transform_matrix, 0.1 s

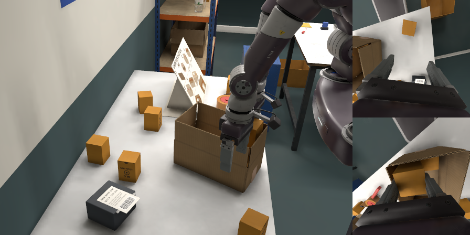R 329 -132 968, -5 -12 -99, 38 92 -13, 65. L 378 200 1060, -1 -1 -100, 37 93 -1, 88. Base. Camera 392 982 1630, 16 -85 -51, -98 -20 3
right matrix: -0.924 0.378 -0.050 0.329 0.381 0.917 -0.118 -0.132 0.001 -0.128 -0.992 0.968; gripper: 0.065
left matrix: -0.928 0.373 -0.007 0.378 0.373 0.928 -0.006 0.200 0.004 -0.008 -1.000 1.060; gripper: 0.088
base: 0.000 0.000 0.000

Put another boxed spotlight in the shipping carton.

right matrix: -0.925 0.378 -0.045 0.326 0.381 0.918 -0.112 -0.135 -0.001 -0.121 -0.993 0.928; gripper: 0.057
left matrix: -0.928 0.373 -0.007 0.377 0.373 0.928 -0.005 0.200 0.004 -0.008 -1.000 1.060
